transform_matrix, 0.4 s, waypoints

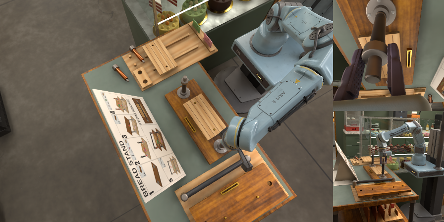R 589 330 156, 0 0 -100, 99 13 0, 31. Base. Camera 799 329 853, -11 -30 -95, -87 49 -5
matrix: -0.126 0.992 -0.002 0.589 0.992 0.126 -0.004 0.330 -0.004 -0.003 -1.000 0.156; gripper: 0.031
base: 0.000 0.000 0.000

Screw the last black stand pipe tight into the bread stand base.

matrix: 0.680 0.733 -0.002 0.586 0.733 -0.680 -0.005 0.318 -0.005 0.002 -1.000 0.155; gripper: 0.000
